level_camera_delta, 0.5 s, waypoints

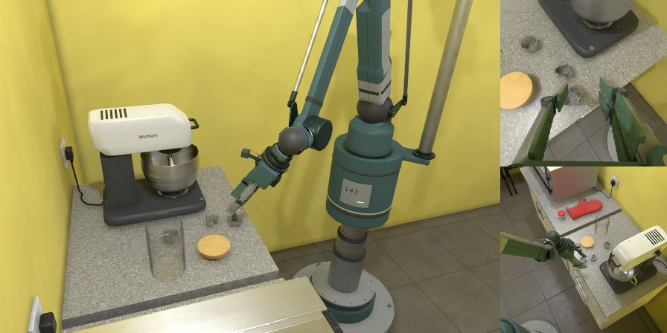R -25 743 1106, -54 83 16, 28 0 96, 71. Camera 1680, 1 48 88, 100 -3 0

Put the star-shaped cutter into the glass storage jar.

R501500496499500500487
